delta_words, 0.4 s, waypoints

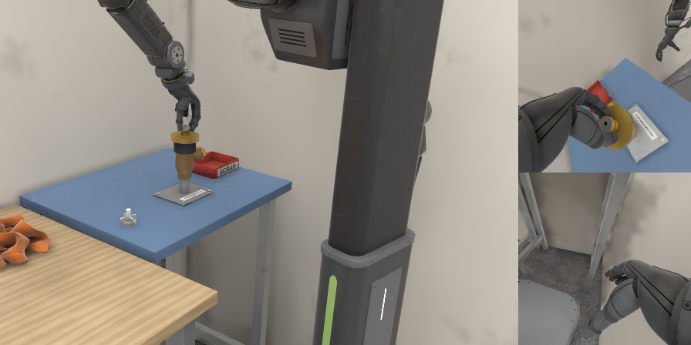R 289 767 1394, -21 93 -30, -57 13 81, 81, tips 13 -10 103, 18 89 104, 3 90 105, -11 90 102, -24 88 86. L -168 390 1406, -10 98 -16, -54 -19 -82, 29, tips 13 -18 105, 20 -60 106, 6 -61 105, -9 -33 55, -18 -33 49. Base. Camera 1402, 2 34 94, 100 -6 0

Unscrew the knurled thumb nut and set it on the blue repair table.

R right 0 tipaway 0 L left 1 up 1 away 1 tipaway 1 cw 58 tipright 1 open 1t500500500i500500500m500500500r500500500l500500501 B500500500
